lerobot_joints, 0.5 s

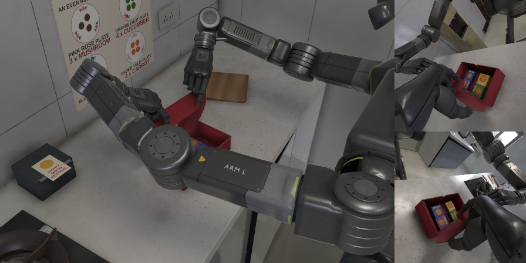R joints 77 20 -47 54 101 -102 -86, 554 -112 161, 5 19 -98, -48 86 14, 45, tips 15 6 124, 15 87 125, 6 44 74, -10 41 66, -21 39 60. L joints 89 12 -68 33 116 -104 -104, 570 89 162, 2 -20 -98, 62 77 -15, 44, tips 15 -6 124, 15 -87 126, 6 -44 74, -9 -40 66, -22 -39 59. Torso joints 275. Base. Camera 14 676 777, 45 -65 -62, -82 -57 0
{"right_j1.pos": 77.3, "right_j2.pos": 20.4, "right_j3.pos": -46.6, "right_j4.pos": 54.0, "right_j5.pos": 101.3, "right_j6.pos": -102.5, "right_j7.pos": -86.2, "right_grip.pos": 46, "right_thumb_x.pos": 14.9, "right_thumb_y.pos": 6.0, "right_thumb_z.pos": 124.0, "right_index_x.pos": 15.3, "right_index_y.pos": 87.4, "right_index_z.pos": 125.4, "right_middle_x.pos": 6.0, "right_middle_y.pos": 43.6, "right_middle_z.pos": 74.3, "right_ring_x.pos": -9.6, "right_ring_y.pos": 40.5, "right_ring_z.pos": 66.3, "right_little_x.pos": -21.2, "right_little_y.pos": 38.9, "right_little_z.pos": 59.7, "left_j1.pos": 88.9, "left_j2.pos": 12.4, "left_j3.pos": -67.9, "left_j4.pos": 33.0, "left_j5.pos": 116.2, "left_j6.pos": -103.8, "left_j7.pos": -103.8, "left_grip.pos": 46, "left_thumb_x.pos": 15.0, "left_thumb_y.pos": -6.0, "left_thumb_z.pos": 124.3, "left_index_x.pos": 14.7, "left_index_y.pos": -87.1, "left_index_z.pos": 126.1, "left_middle_x.pos": 6.4, "left_middle_y.pos": -43.6, "left_middle_z.pos": 74.3, "left_ring_x.pos": -9.5, "left_ring_y.pos": -40.0, "left_ring_z.pos": 66.3, "left_little_x.pos": -21.6, "left_little_y.pos": -39.1, "left_little_z.pos": 59.2, "t1.pos": 275.3, "forward.pos": 0.0, "left.pos": 0.0, "turn_left.pos": 0.0}

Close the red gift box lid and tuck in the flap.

{"right_j1.pos": 74.6, "right_j2.pos": 23.7, "right_j3.pos": -47.3, "right_j4.pos": 65.4, "right_j5.pos": 96.7, "right_j6.pos": -95.0, "right_j7.pos": -66.5, "right_grip.pos": 43, "right_thumb_x.pos": 15.6, "right_thumb_y.pos": 8.6, "right_thumb_z.pos": 124.8, "right_index_x.pos": 15.5, "right_index_y.pos": 82.4, "right_index_z.pos": 125.4, "right_middle_x.pos": 6.0, "right_middle_y.pos": 43.6, "right_middle_z.pos": 73.3, "right_ring_x.pos": -9.7, "right_ring_y.pos": 40.6, "right_ring_z.pos": 65.5, "right_little_x.pos": -21.2, "right_little_y.pos": 38.9, "right_little_z.pos": 58.7, "left_j1.pos": 86.2, "left_j2.pos": 19.9, "left_j3.pos": -68.3, "left_j4.pos": 51.2, "left_j5.pos": 113.3, "left_j6.pos": -92.1, "left_j7.pos": -81.3, "left_grip.pos": 46, "left_thumb_x.pos": 15.2, "left_thumb_y.pos": -6.2, "left_thumb_z.pos": 124.3, "left_index_x.pos": 14.8, "left_index_y.pos": -87.9, "left_index_z.pos": 125.2, "left_middle_x.pos": 6.4, "left_middle_y.pos": -43.6, "left_middle_z.pos": 74.4, "left_ring_x.pos": -9.6, "left_ring_y.pos": -40.1, "left_ring_z.pos": 66.0, "left_little_x.pos": -21.4, "left_little_y.pos": -39.3, "left_little_z.pos": 58.5, "t1.pos": 275.2, "forward.pos": 0.0, "left.pos": 0.1, "turn_left.pos": 0.0}
